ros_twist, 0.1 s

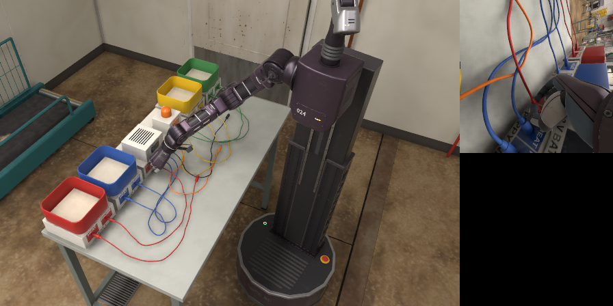R 358 -523 31, -8 -57 -82, 95 20 -24, 1, tips 16 29 91, 16 47 92, 6 38 53, -9 36 47, -18 35 43. Base. Camera 1134 376 1262, -59 -40 -70, -59 80 4

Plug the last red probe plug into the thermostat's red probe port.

twist: {linear: {x: -0.002, y: 0.012, z: 0.000}, angular: {x: 0.00, y: 0.00, z: 0.00}}
gripper: {position: 0.000}
thumb: {thumb_x: -0.008, thumb_y: -0.050, thumb_z: 0.042}
index: {index_x: -0.016, index_y: 0.040, index_z: 0.049}
middle: {middle_x: 0.000, middle_y: 0.000, middle_z: 0.000}
ring: {ring_x: 0.000, ring_y: 0.000, ring_z: 0.000}
little: {little_x: 0.000, little_y: 0.000, little_z: 0.000}
cmd_vel: {linear: {x: 0.000, y: 0.000}, angular: {z: 0.00}}
